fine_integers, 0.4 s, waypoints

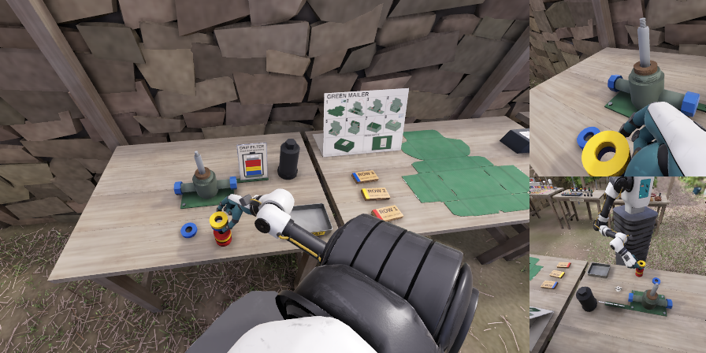R 409 -225 116, 23 68 -70, 95 -31 1, 34, tips 15 12 125, 15 78 126, 6 45 62, -10 43 56, -22 41 51. Head -45 47. Camera 48 -61 737, 47 -48 -74, -71 -70 0
40877,-22535,11611,-20520,-14986,-8719,3396,1516,1243,12454,1519,7785,12567,612,4494,6221,-995,4313,5561,-2179,4138,5065,-7906,8259

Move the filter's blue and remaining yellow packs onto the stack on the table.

39980,-22243,7535,-20509,-14988,-8689,1893,1622,3029,12234,1708,5859,12240,612,4496,6212,-1014,4340,5539,-2141,4137,5066,-7885,8260
